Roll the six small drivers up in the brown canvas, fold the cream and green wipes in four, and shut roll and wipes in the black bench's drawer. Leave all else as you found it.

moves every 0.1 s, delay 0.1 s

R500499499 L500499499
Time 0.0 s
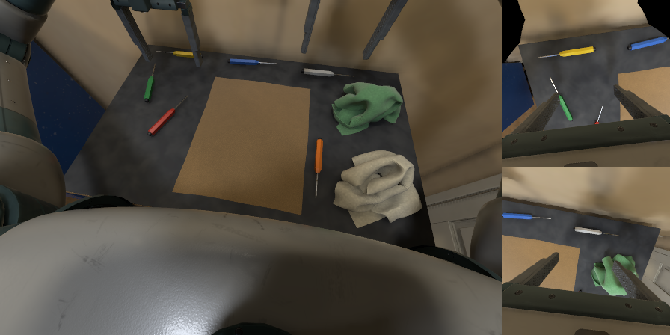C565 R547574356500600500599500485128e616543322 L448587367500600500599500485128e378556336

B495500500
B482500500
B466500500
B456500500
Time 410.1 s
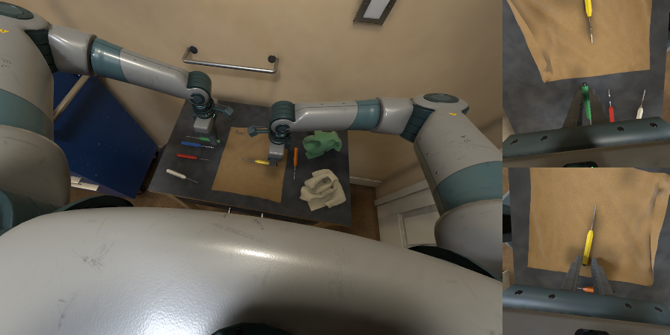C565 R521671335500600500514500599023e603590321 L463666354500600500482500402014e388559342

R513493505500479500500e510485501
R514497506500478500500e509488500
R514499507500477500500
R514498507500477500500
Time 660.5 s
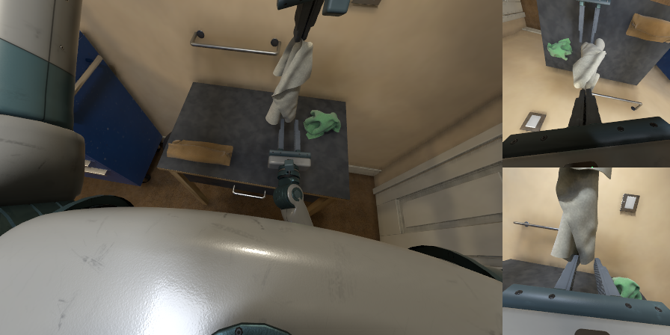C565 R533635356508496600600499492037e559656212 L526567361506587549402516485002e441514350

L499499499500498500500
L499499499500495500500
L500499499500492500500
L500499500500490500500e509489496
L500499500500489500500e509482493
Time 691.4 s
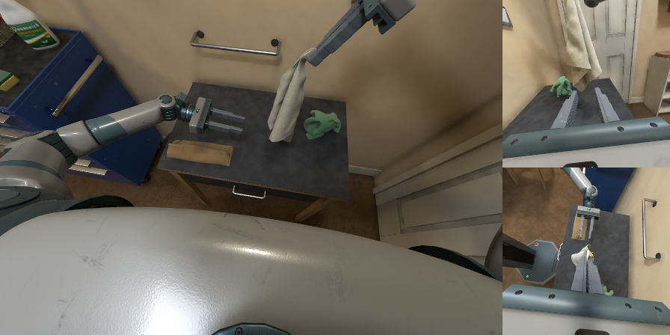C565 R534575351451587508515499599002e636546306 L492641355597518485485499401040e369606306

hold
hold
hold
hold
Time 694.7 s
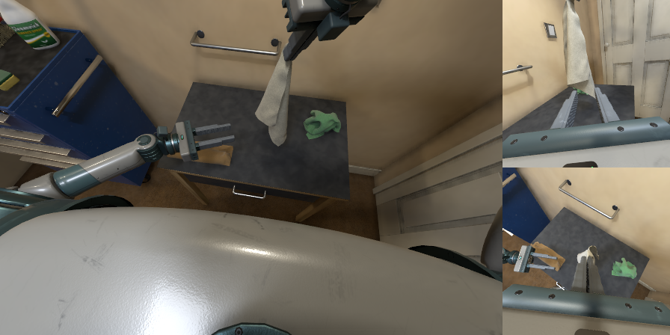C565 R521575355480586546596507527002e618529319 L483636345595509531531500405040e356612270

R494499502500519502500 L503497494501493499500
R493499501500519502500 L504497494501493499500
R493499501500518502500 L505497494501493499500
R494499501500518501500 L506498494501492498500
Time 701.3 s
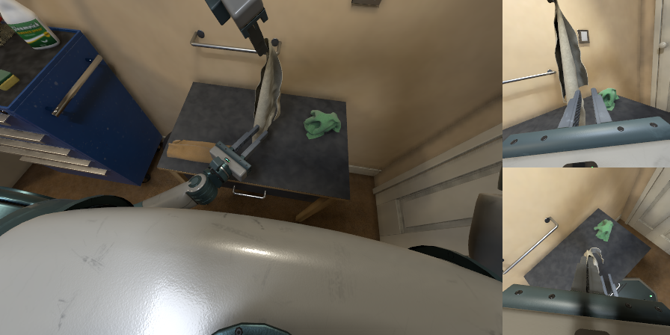C565 R506575360535586536547517413002e565500326 L510629344565501576576500435024e387642260

L520493516
L516496513
L513498512500500500497e514503515
L512499511500500500497e513503513
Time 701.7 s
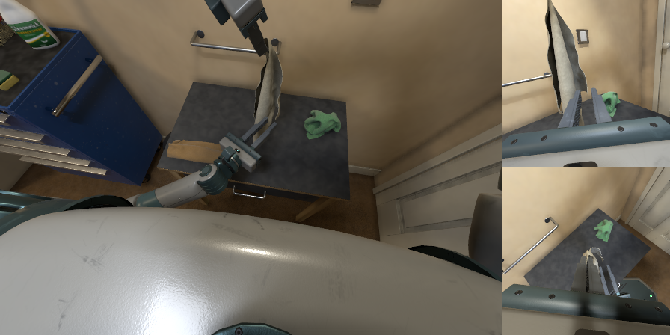C565 R506575360535586536547517413002e565500326 L517627350565501576576500435021e395645271

L512499511e512502512
L511499511e511501513
L511499511e510501513
L509500508e509501511
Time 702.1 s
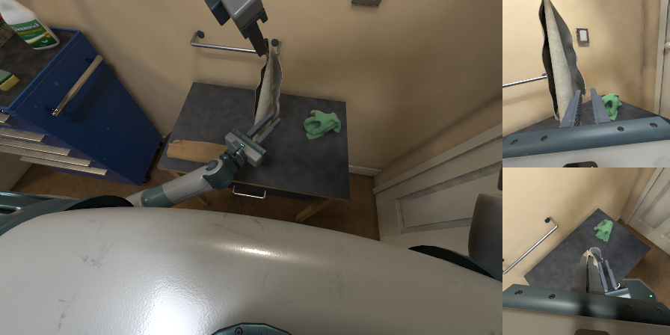C565 R506575360535586536547517413002e565500326 L521628355565501576576500435021e399646275

L507499506e507501509
L504499503e504500506
Le502500504
hold
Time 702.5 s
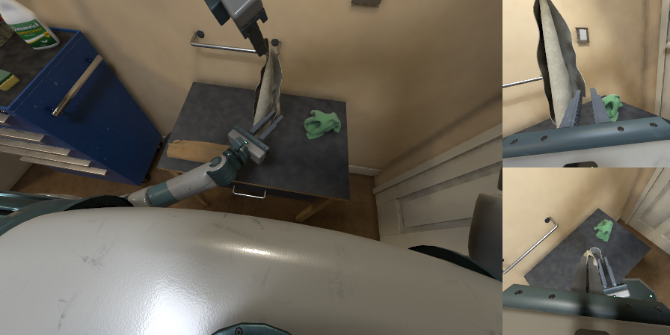C565 R506575360535586536547517413002e565500326 L522627356565501576576500435021e401646277

hold
hold
hold
hold
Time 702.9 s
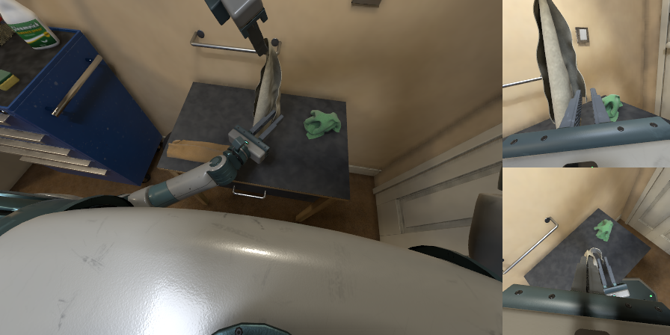C565 R506575360535586536547517413002e565500326 L522627356565501576576500435021e401646277

hold
hold
hold
L501499499500500500494
hold
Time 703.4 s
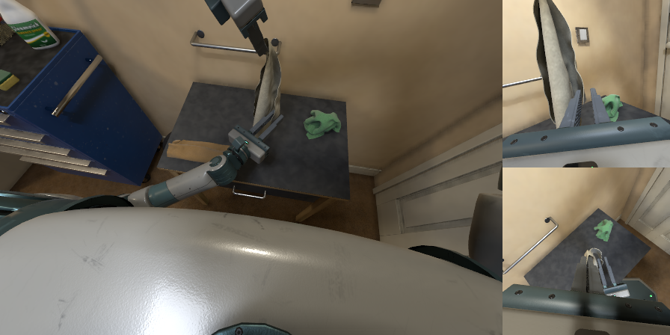C565 R506575360535586536547517413002e565500326 L522627357565501576576500435021e401646277

hold
L502499499
L502499499500500500494
hold
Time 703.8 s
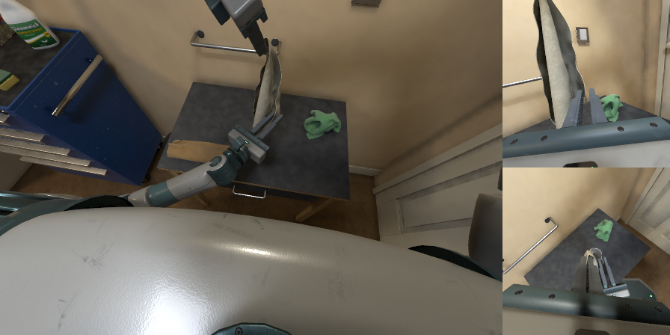C565 R506575360535586536547517413002e565500326 L523627357565501576576500435008e401646277

L501498500500500500492
hold
L501498500
hold
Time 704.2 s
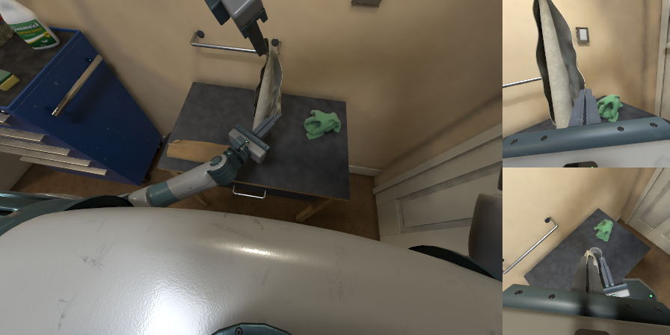C565 R506575360535586536547517413002e565500326 L523627357565501576576500435002e401646278

hold
hold
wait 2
R502499498500499500500
R503498498500498500500 L501499498500501500500
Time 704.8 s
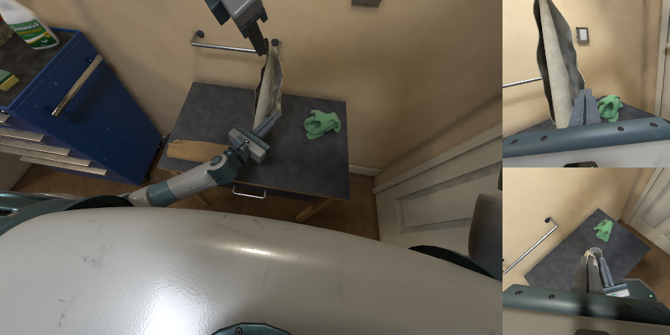C565 R506575360535586536547517413002e565500326 L523627357565501576576500435002e401646278

R504498497500496500500 L501500498500502500500
R506498496500495500500 L501500498500503500500
R508498495500492499500 L501501498500505501500
R510497495500490499500 L501501497500506501500
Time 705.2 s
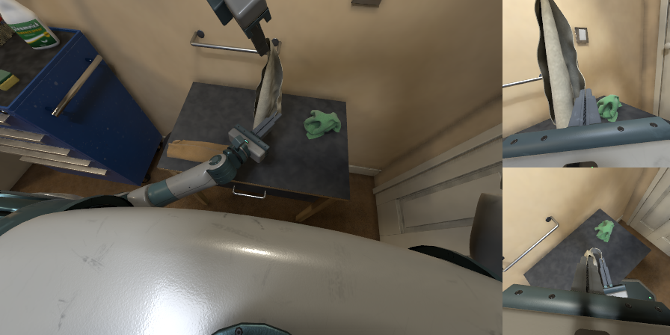C565 R507574360534586537550517415002e567500326 L523627357566501575575500434002e400645278

R513497494500488499500 L501502497500507500500
R515497493499486499500 L501502496500509500500
R517497492499483499500 L501502496500510500500
R519496491499481499500 L500503495500511500500
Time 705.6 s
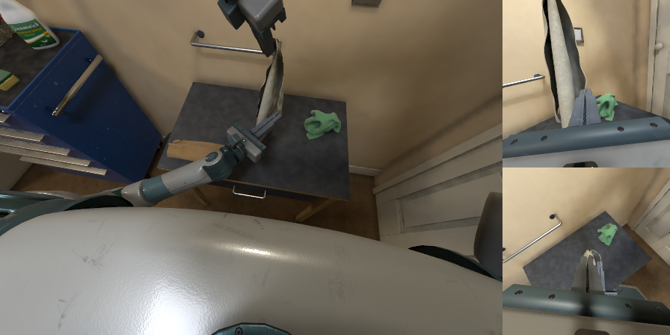C565 R511574358529586542563516424002e576499325 L523628356573501568568500427002e394640283

R520496490499480499500 L500503495500512500500e478477522
R522496489499479499500 L500502495500513500500e477474526
R522496490499478498500 L500501495500513500500e478472528
R523497491499478498500 L500501495500513500500e481473527
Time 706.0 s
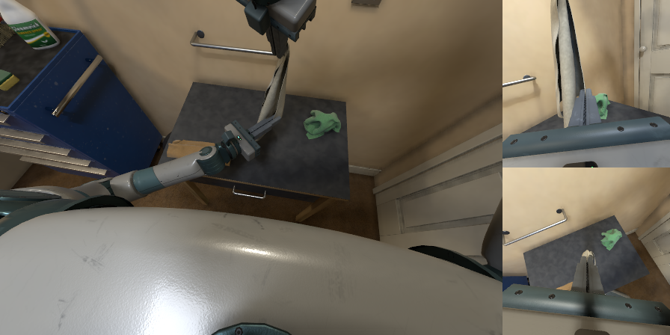C565 R517573355519586547580514441002e590500321 L523629355582501558558500418002e387633290

R523497491499478498500 L500500495500513500500e483474525
R524497491500478498500 L500500495500513501500e486476522
R523497490500478499500 L500499495500513501500e489480518
R523496490500478499500 L500499495500513500500e491483515
